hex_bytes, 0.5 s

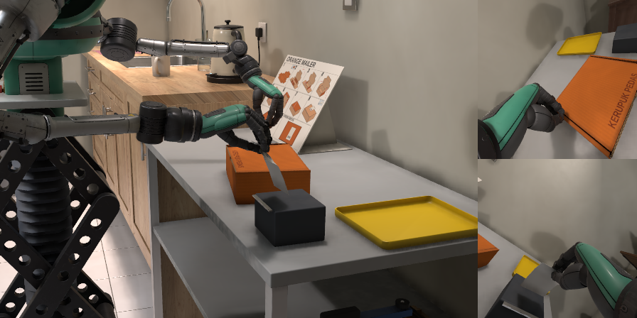R 39 287 1149, 68 71 20, 67 -71 22, 0, tips 15 43 124, 21 53 126, 4 55 125, -12 50 121, -28 50 109. L 72 344 1622, -8 98 -19, -92 0 40, 0, tips 14 -41 124, 21 -51 126, 5 -50 125, -13 -51 122, -27 -53 110. Base. Camera 1249, 0 26 96, 100 0 0

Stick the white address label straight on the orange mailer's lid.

C149E18777A876883CFFF800800800800800800800800800800800800800800800800800800800800800FFF800800800800800800800800800800800800800800800800800800
